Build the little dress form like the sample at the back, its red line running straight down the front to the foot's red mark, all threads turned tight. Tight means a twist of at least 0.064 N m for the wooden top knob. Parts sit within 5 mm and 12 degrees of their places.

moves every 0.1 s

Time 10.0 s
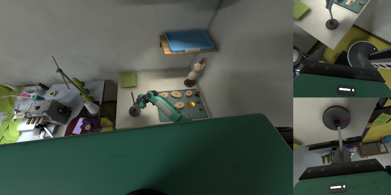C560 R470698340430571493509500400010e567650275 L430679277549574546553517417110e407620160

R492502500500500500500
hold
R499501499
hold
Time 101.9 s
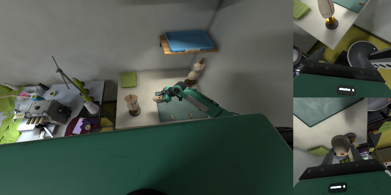C560 R519676347445583509485500401055e616630279 L429680277549574546553517417110e406619160

R462454495499492500500
R462453495499492500500
R462454495500492501500
R461456494500493501500
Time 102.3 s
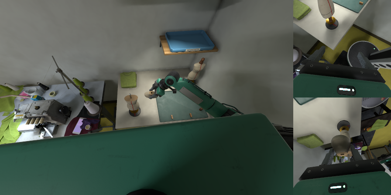C560 R505657346444583502495500400055e607629292 L429680277549574546553517417110e407619160

R457461494500493500500
R454469494500493500500
R451481495500494500500
R450491495500495500500e464504516
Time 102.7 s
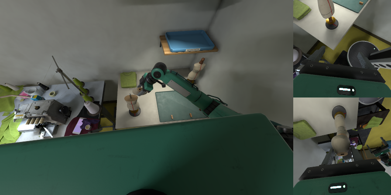C560 R482643343444583496507499400055e590629305 L430680276549574546553517417110e407619160

R455498495
R463501496500499501500
R473501497
R483501497
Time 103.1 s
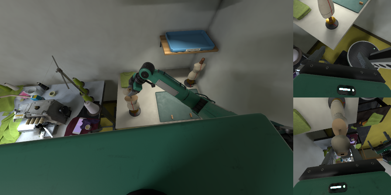C560 R468642342443582494509499400055e576630309 L430679276549574546553517417110e407619160

R492501498
R497501499
hold
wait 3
R499503499
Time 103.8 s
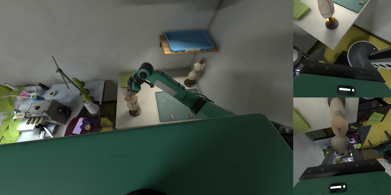C560 R467643342443582495508499400055e574630310 L430679276549574546553517417110e407619160

R499505499501500499500
R499506500
R499506500
R499507499
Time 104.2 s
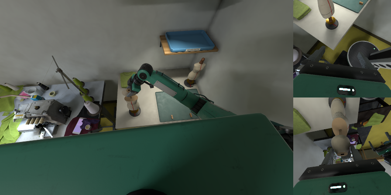C560 R467645342444582495509500400055e574631309 L430679276549574546553517417110e407619160

R499506499
R499506499
R499506498
R499506498
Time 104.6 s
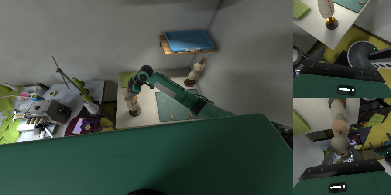C560 R467647342444583495508500400055e575631308 L430679276549574546553517417110e407619160

R499506499
R499506499
R499506499
R499506499
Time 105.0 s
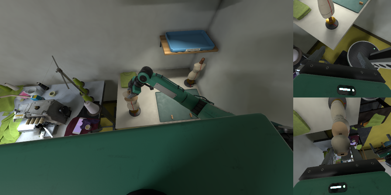C560 R467650342444582495509500400055e575632307 L430679276549574546553517417110e407619160

R499506499
R499506499
R498506499
hold
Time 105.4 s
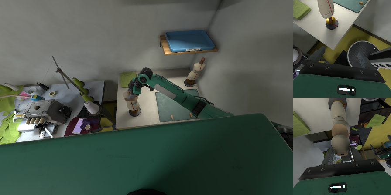C560 R467652342444583495509500400055e575632307 L430679276549574546553517417110e407619160

hold
hold
R499508498
R500516498
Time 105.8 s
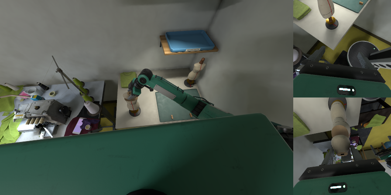C560 R467654342444583495509500400055e575633306 L430679276549574546553517417110e407619160

R500520498
R500519498
R499515498
R499510499
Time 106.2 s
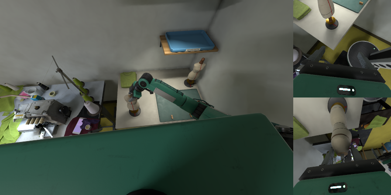C560 R467661342444582495509500400055e576635303 L430679276549574546553517417110e407619160

R499505499
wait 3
R499502499
hold
hold
R499502499500500500520
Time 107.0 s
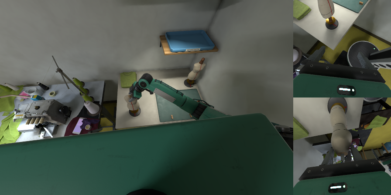C560 R467662342444582495509500400057e576635303 L430679277549574546553517417110e407619160

R499501499
hold
R500499499
R506498499
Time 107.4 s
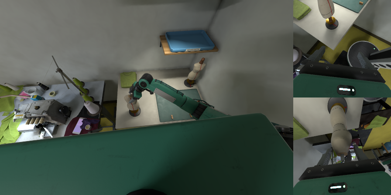C560 R468662342444582495509500400075e577635303 L430679276549574546553517417110e407619160

R515497500
R527494501
R536491502
R546496504500504500500
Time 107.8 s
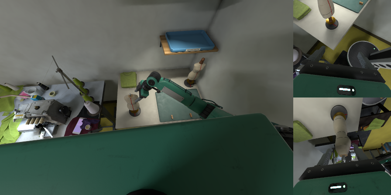C560 R482659343443582496508500400075e587633301 L430679276549574546553517417110e407619160

R554502506499510499500
R556511507498518499500e549496466
R556518509497526499500
R558521510497530498500
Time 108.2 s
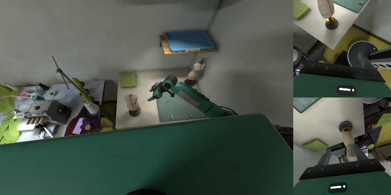C560 R507665347446583511476496403075e605632289 L429680276549574546553517417110e407619160

R559521510497532498500
R558521510497532498500
R559521510497531498500
R560521509497531498500e523494462
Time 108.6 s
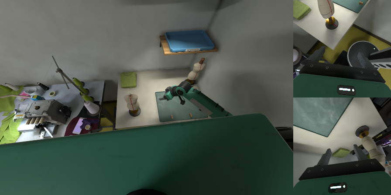C560 R534674352458586530433493426075e619630273 L429680277549574546553517417110e406619160

R560521508497532498500
R560521508497532498500
R561522508497532498500
R561522508497531498500
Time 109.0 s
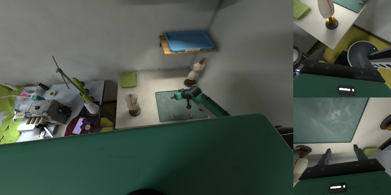C560 R562683357478588541406492467075e623629259 L429680277549574546553517417110e406619160

R560521507496531498500
R560521507496532498500
R560521506497532497500
R560521505497532497500
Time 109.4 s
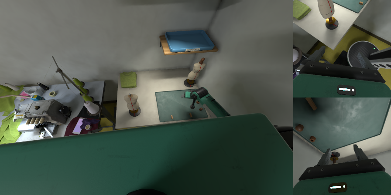C560 R586691360498591542401494509075e622631253 L429680277549574546553517417110e406619160

R560521505497532498500
R559523504496531498500
R555525504496528498500
R545531504498522499500
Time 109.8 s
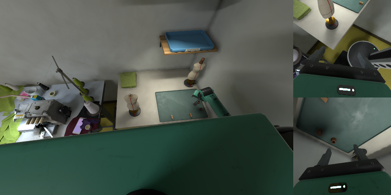C560 R616702362520593532417499556075e617635254 L429680277549574546553517417110e406619160

R535536503499514499500
R523537502499507499500
R514535501
R507526501
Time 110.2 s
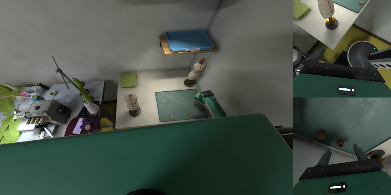C560 R626718363524593529423500564075e612638259 L429680277549574546553517417110e406619160

R504517500
R501508500
hold
hold
hold
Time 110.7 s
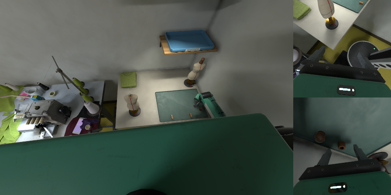C560 R627721364524593529423500564075e611638261 L429680277549574546553517417110e406619160

hold
hold
R499499499
hold
R499499499
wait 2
R503506502500500500468
R506512505
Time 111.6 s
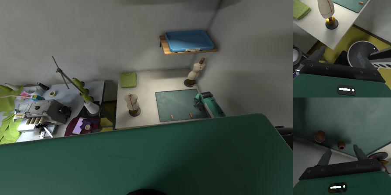C560 R628722364524593529423500564065e611638262 L429680277549574546553517417110e406619160

R505515504
R503513503
R501508501
hold
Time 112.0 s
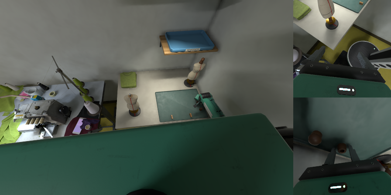C560 R630727366524593529423500564043e608639266 L429680277549574546553517417110e406619160

hold
hold
hold
R499500499500500500460
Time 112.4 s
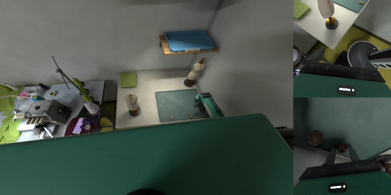C560 R630727366524593529423500564043e608639266 L429680277549574546553517417110e406619160

R499500499500500500460
R499499499500500500464
hold
R499495498
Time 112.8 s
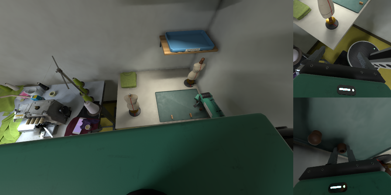C560 R630727366524593529423500564029e609639266 L429680277549574546553517417110e406619160

R499488498
R498477499
R497466499
R490458497500498500500
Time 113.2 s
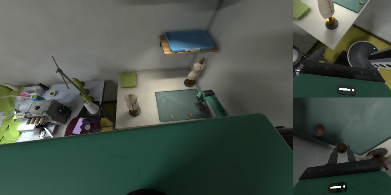C560 R629715366524593529423500564029e612637262 L429680277549574546553517417110e406619160

R477454496500495500500e517490488
R463458494500491500500
R451465493500486500500
R442471493500483500500
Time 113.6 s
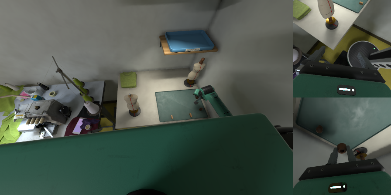C560 R612698364519593533413500550029e617634256 L429680277549574546553517417110e406619160

R440474492499482500500
R440476492499481500500
R439475492500481500500
R440475492500481500500
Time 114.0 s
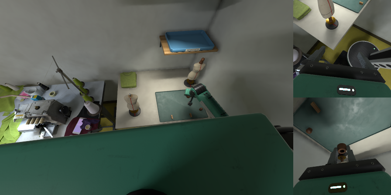C560 R586686360509593536403500524029e617635256 L429680277549574546553517417110e406619160

R439475492500481501500
R440476492500481501500
R439475492500481500500
R440475491499482500500
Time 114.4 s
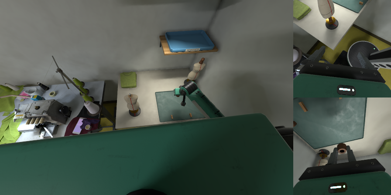C560 R563676357500593538400500499029e613637262 L429680277549574546553517417110e406619160

R440475491499482500500e492501521
R441475491500481500500
R441475490500481500500
R440475490499482501500
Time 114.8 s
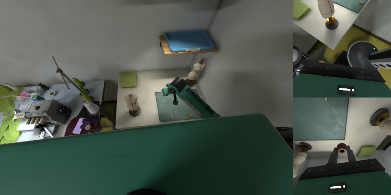C560 R533663353488593535406500467029e605639274 L429680277549574546553517417110e406619160

R440475490499482501500
R441475490500482500500
R441475490500481500500
R441475490500481500500
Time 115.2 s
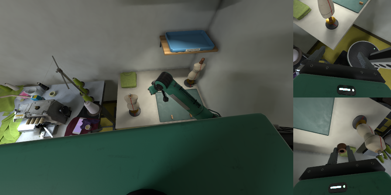C560 R508651349478593530419500442029e590640288 L429680277549574546553517417110e407619160

R441476490500482500500
R441480490500484500500
R441486490499487500500
R447493491499492500500
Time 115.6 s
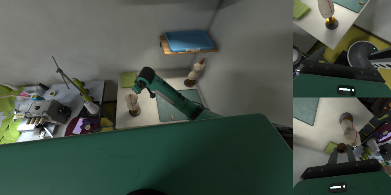C560 R482644345473593524433500425029e571638300 L430680276549574546553517417110e407619160

R455498493500496501500
R465500494
R476501495
R486501497
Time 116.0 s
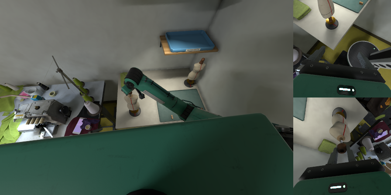C560 R469643343472593523435499424029e558637302 L430680276549574546553517417110e407619160

hold
R498501499
hold
hold
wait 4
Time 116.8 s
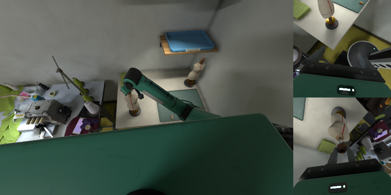C560 R468644343471593523435499424029e557637302 L430680277549574546553517417110e407619160

R500502499
R501504500
R501505500
R501505500
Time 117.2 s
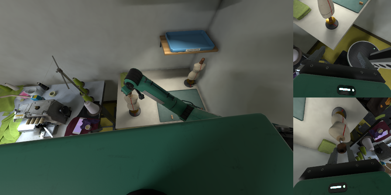C560 R469645343471593523435499424029e558637302 L430680277549574546553517417110e407619160

R500506500
R500506500
R499506499
R499506499
